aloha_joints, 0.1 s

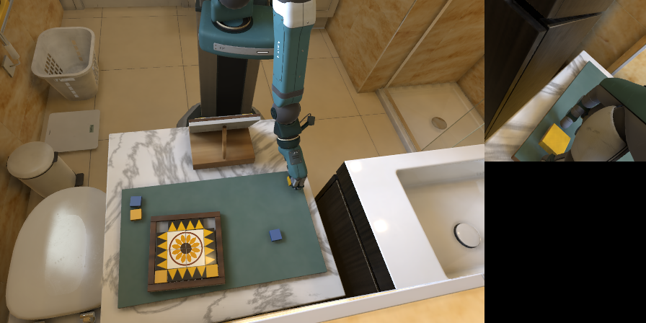R joints -22 42 119 -19 9, 538 217 31, -1 9 -100, 96 27 1, 25, tips 16 19 125, 15 75 126, 6 43 74. Torso joints 571. Base. Camera 936 -12 822, -49 7 -87, -1 100 9
[-0.388, 0.740, 2.077, -0.340, 0.148, 0.26, 0.016, 0.019, 0.125, 0.015, 0.075, 0.126, 0.006, 0.043, 0.074, 0.571, 0.000, 0.000, 0.000]

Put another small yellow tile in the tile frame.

[-0.387, 0.748, 2.075, -0.346, 0.148, 0.26, 0.016, 0.019, 0.125, 0.015, 0.075, 0.126, 0.006, 0.043, 0.074, 0.571, 0.000, 0.000, 0.000]
